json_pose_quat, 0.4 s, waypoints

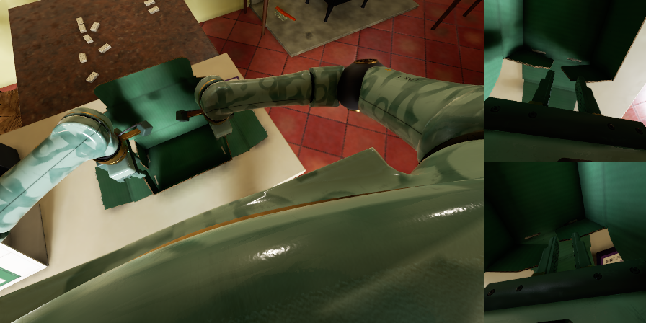R 452 -76 73, 29 2 -96, 96 5 29, 23. L 396 167 98, 8 -1 -100, -100 -5 -8, 35. Base. Camera 98 -21 627, 36 -14 -92, -38 -93 0
{"right": {"position": [0.452, -0.076, 0.073], "rotation": [0.097, 0.682, 0.717, 0.108], "gripper": 0.023}, "left": {"position": [0.396, 0.167, 0.098], "rotation": [0.026, -0.725, 0.687, -0.031], "gripper": 0.035}, "base": [0.000, 0.000, 0.000]}

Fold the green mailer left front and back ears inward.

{"right": {"position": [0.451, -0.078, 0.061], "rotation": [0.090, 0.683, 0.718, 0.095], "gripper": 0.022}, "left": {"position": [0.421, 0.167, 0.073], "rotation": [0.020, -0.726, 0.687, -0.025], "gripper": 0.036}}
